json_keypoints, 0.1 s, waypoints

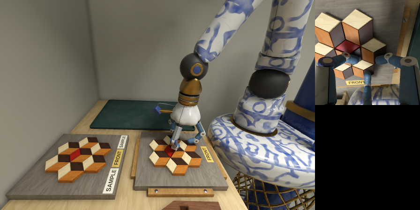R 355 81 30, 2 0 -100, -56 -83 -1, 42, tips 0 -30 133, 25 14 132, -25 15 133. Base. Camera 462 467 338, -5 -91 -41, -100 3 5
{"arm": {"points": [352.8, 81.7, 149.6, 372.6, 107.1, 29.9, 338.0, 55.3, 29.3], "thumb": [0.0, -30.0, 132.8], "index": [24.7, 14.0, 132.3], "middle": [-25.0, 14.7, 132.6]}, "base": [0.0, 0.0, 0.000]}

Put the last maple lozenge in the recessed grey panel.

{"arm": {"points": [354.7, 82.1, 179.6, 372.5, 107.2, 59.5, 338.0, 55.2, 59.7], "thumb": [0.0, -30.3, 132.7], "index": [23.9, 13.6, 131.5]}, "base": [0.4, 0.7, -0.001]}
